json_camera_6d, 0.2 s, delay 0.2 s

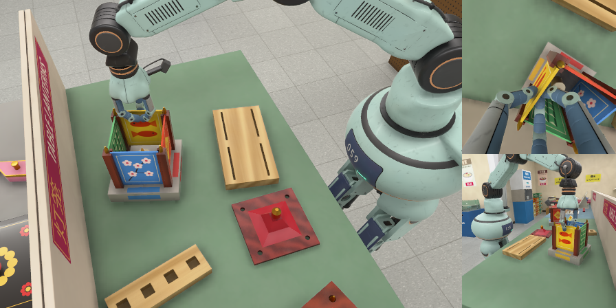R -222 -94 929, 1 56 83, 3 83 -56, 1, tips 0 -11 147, 7 5 146, -6 5 146. Base. Camera 1630, 1 -62 -78
{"arm": {"position": [-0.222, -0.094, 0.929], "rotation": [0.999, -0.036, 0.007, 0.034, 0.826, -0.563], "gripper": 0.001, "thumb": [0.000, -0.011, 0.147], "index": [0.007, 0.005, 0.146], "middle": [-0.006, 0.005, 0.146]}, "base": [0.000, 0.000, 0.000]}

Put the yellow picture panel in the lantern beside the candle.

{"arm": {"position": [-0.222, -0.088, 0.937], "rotation": [0.999, -0.035, 0.009, 0.034, 0.826, -0.563], "gripper": 0.000, "thumb": [0.000, -0.001, 0.142], "index": [-0.002, -0.002, 0.140], "middle": [0.003, -0.002, 0.140]}, "base": [0.000, 0.000, 0.000]}
